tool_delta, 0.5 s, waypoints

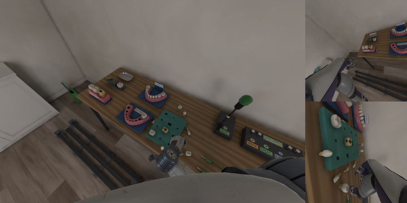R 169 654 201, 59 80 -4, 7 0 100, 22, tips 15 21 124, 15 72 126, 6 43 74, -10 40 66, -22 39 60. L -510 246 151, 0 100 0, 19 0 -98, 96, tips 15 12 123, 21 -106 124, 4 -106 125, -13 -107 122, -28 -104 102. Base. Head -11 50. Camera 745, 0 76 65, 100 0 0

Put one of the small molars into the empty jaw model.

R489482519504497506501t500500500i500500500m500500500r500500500l500500500 L501499500500500500500 B500500500 E501500
